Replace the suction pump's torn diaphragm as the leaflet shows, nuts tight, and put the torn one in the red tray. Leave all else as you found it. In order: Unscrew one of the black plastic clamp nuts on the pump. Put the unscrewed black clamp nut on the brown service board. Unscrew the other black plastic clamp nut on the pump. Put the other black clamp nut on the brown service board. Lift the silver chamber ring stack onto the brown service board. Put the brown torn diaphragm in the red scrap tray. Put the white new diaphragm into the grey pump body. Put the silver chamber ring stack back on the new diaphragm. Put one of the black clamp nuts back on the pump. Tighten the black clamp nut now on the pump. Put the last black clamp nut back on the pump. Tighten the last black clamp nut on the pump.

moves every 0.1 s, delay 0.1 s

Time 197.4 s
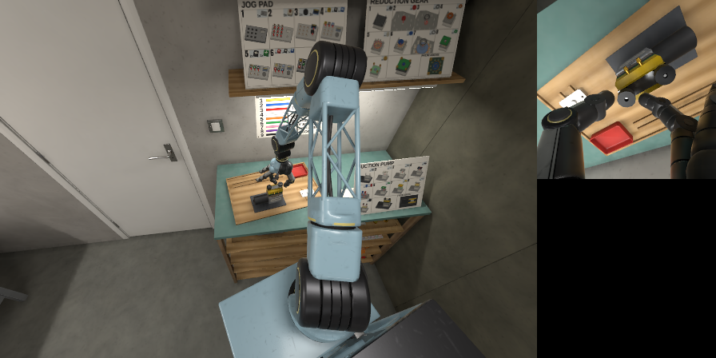C549 R514720437500600500411500545035t500470676i530619662m500528678r470624657e535552380

R499499500500557500500i500506495
R500500500500557500500
R500501500500557499500i500505496e474500499
R500500500500557499500i500503497
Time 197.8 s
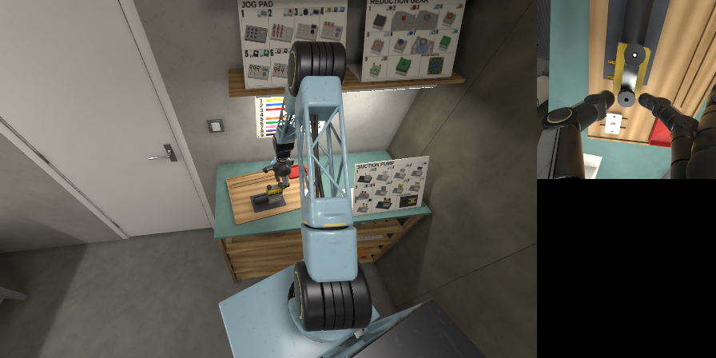C549 R514719437500600500461500592035t500470676i530620661m500528678r470624657e524551379

R500500499500557500500
R500500499500557500500
R500500500500556500500
R499500501500556499500
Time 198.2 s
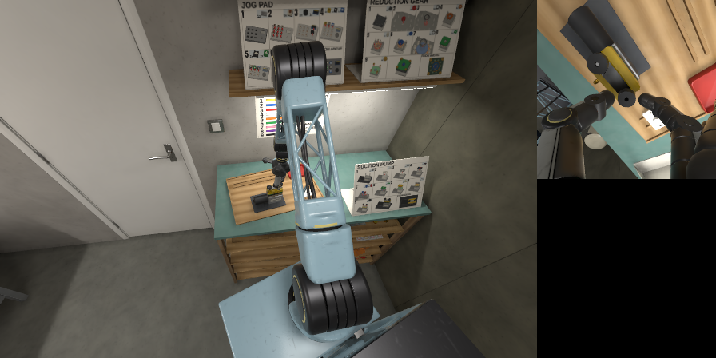C549 R515720437500600500549500587035t500470676i530624657m500528678r470624657e513551378

R500500500500557499500
R500500499500557499500
R500500500501557499500
R500500500501557499500
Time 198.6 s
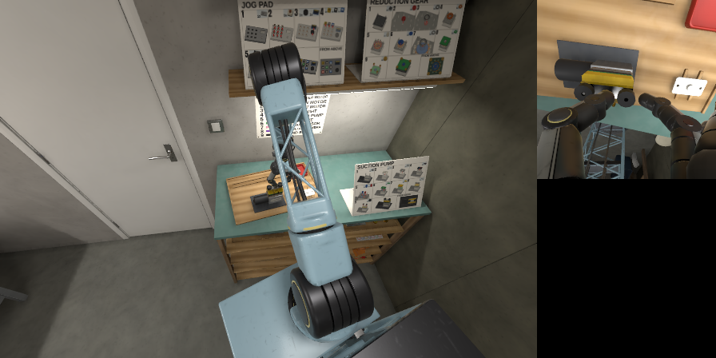C549 R515720437500600500594500534035t500470676i530625657m500528678r470624657e501553377

R500500500500556500500
R500500500500551500500
R500500500500532500500
R500501500500513499500
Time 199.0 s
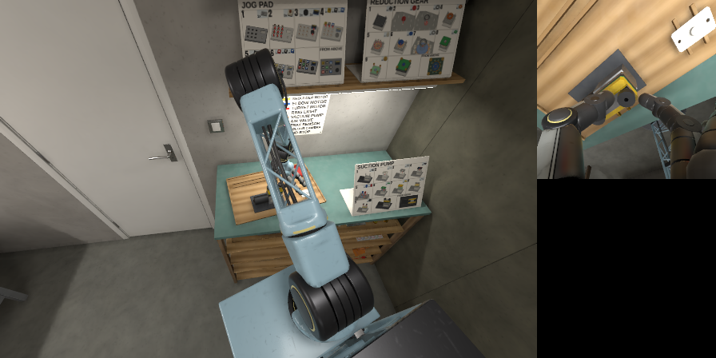C549 R515720437500600500586500449035t500470676i530625657m500528678r470624657e489557375

hold
R500500500
hold
Rt500504500m500497500
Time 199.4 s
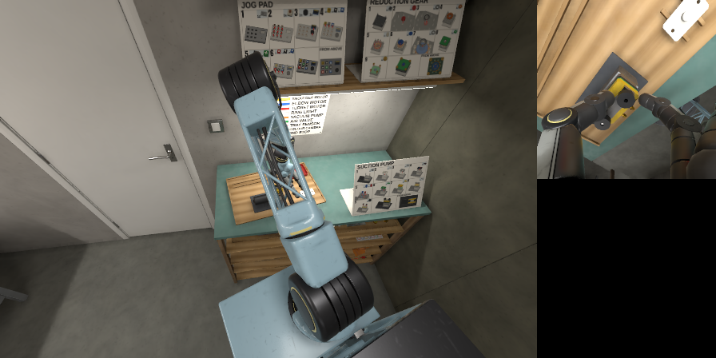C549 R515720437500600500580500439035t500470676i530625657m500528678r470624657e487558375

R500500500500499500500t500505500m500495500
R500500500500498501500t500505500
Rt500505500m500495500
R500500500500498500500t500505500m500495500
